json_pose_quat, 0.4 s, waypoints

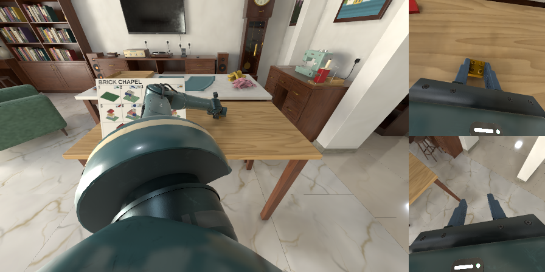R 493 -283 1117, 66 38 -65, 50 -87 -1, 45. L 428 776 780, 46 63 -63, 80 -59 -1, 30. Base. Head 69 37. Camera 61 81 1200, 29 74 -61, 93 -36 0
{"right": {"position": [0.493, -0.283, 1.117], "rotation": [0.112, -0.877, -0.233, -0.405], "gripper": 0.045}, "left": {"position": [0.428, 0.776, 0.780], "rotation": [0.198, -0.806, -0.405, -0.383], "gripper": 0.030}, "base": [0.000, 0.000, 0.000], "head": [1.202, 0.651]}

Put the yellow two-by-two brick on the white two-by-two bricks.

{"left": {"position": [0.432, 0.753, 0.857], "rotation": [0.171, -0.832, -0.349, -0.396], "gripper": 0.018}}
